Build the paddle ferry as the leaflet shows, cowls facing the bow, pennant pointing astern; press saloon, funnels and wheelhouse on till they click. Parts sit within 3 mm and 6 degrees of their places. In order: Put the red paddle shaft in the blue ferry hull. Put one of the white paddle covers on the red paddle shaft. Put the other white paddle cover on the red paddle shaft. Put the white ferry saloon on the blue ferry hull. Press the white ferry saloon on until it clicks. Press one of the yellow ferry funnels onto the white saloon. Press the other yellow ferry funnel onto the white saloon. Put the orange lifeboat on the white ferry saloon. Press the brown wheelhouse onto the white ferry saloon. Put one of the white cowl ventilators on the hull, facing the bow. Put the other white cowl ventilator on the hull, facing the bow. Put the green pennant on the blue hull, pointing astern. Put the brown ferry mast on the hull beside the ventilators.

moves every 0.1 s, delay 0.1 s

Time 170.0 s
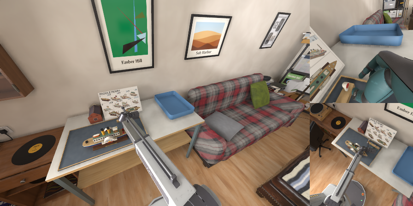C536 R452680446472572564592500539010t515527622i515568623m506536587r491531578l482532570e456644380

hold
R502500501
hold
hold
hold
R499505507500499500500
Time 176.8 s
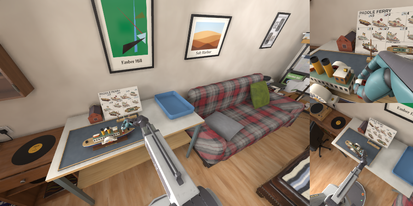C536 R438670393436573475460497592000t516537622i516563622m506533573r492529565l483531558e494636359

R500504501
R501504501
R501504501
R501504501
R500504501
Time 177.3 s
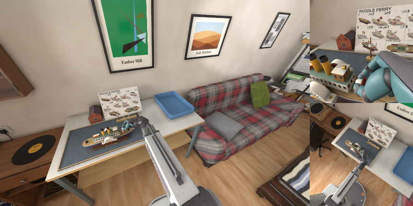C536 R438673393436573475460497592000t516537622i516563622m506533573r492529565l483531558e494638359

R500505500
R500505500
R501506501
R501505501
hold
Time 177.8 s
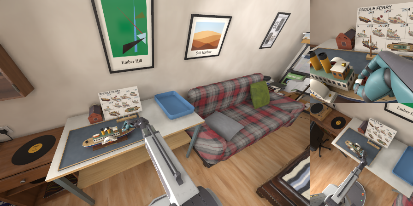C536 R438675393436573475460496592000t516537622i516563622m506533573r492529565l483530558e494640359

R500500501
hold
hold
hold
hold
hold
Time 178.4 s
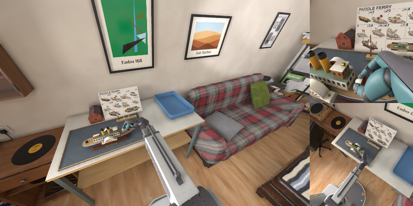C536 R438675393436573475460497592000t516537622i516564623m506533573r492529565l482530558e494640359

Rt500504499i500497500r500500499
Rt499500500i500501500r500500499l500500499
Rt500499500r499500500l499500500
Rr499500500l500500501
Rt500499500i500501500r500500501l501500501
Rt500499500r501500500l501500500
Rt500495500i499505501m500500501r500500501l501500501
Rt499493500m500501503r500500504l501500504
Ri499503500m500500507r499499506l500501509
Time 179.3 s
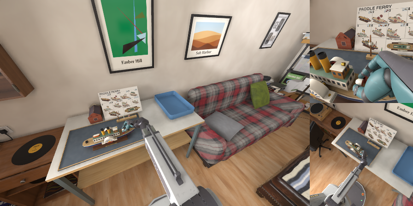C536 R438675393436573475460497592004t516532622i515568623m506533574r492529567l483530560e494640359

Ri500499500m500500507r499500506
Rm500501504l500501504
Rm500501503r500501503l500501502
Rm500501503l500501502
Rm500501503r500501502
